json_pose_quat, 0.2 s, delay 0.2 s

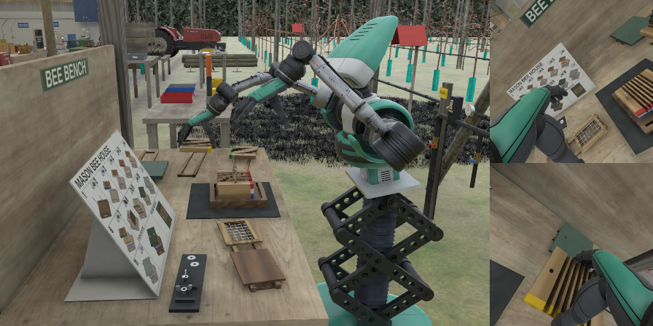R 653 -44 120, 3 0 -100, 100 -6 3, 96, tips 15 -12 123, 21 110 121, 4 109 124, -12 110 120, -27 100 105. L 457 364 282, 1 0 -100, -100 0 -1, 96, tips 15 25 116, 21 -118 117, 4 -119 118, -13 -119 114, -28 -113 96. Base. Camera 552 1513 547, -4 -95 -30, -100 5 0
{"right": {"position": [0.653, -0.044, 0.120], "rotation": [0.009, 0.729, 0.684, 0.011], "gripper": 0.096, "thumb": [0.015, -0.012, 0.123], "index": [0.021, 0.110, 0.121], "middle": [0.004, 0.109, 0.124], "ring": [-0.012, 0.110, 0.120], "little": [-0.027, 0.100, 0.105]}, "left": {"position": [0.457, 0.364, 0.282], "rotation": [0.002, -0.707, 0.707, -0.004], "gripper": 0.096, "thumb": [0.015, 0.025, 0.116], "index": [0.021, -0.118, 0.117], "middle": [0.004, -0.119, 0.118], "ring": [-0.013, -0.119, 0.114], "little": [-0.028, -0.113, 0.096]}, "base": [0.000, 0.000, 0.000]}

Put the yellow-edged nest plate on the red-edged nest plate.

{"right": {"position": [0.605, 0.041, 0.163], "rotation": [0.009, 0.718, 0.696, 0.009], "gripper": 0.092, "thumb": [0.013, 0.000, 0.125], "index": [0.021, 0.101, 0.124], "middle": [0.005, 0.103, 0.125], "ring": [-0.012, 0.106, 0.121], "little": [-0.028, 0.102, 0.104]}, "left": {"thumb": [0.015, 0.025, 0.115], "index": [0.021, -0.119, 0.117], "little": [-0.029, -0.115, 0.094]}}
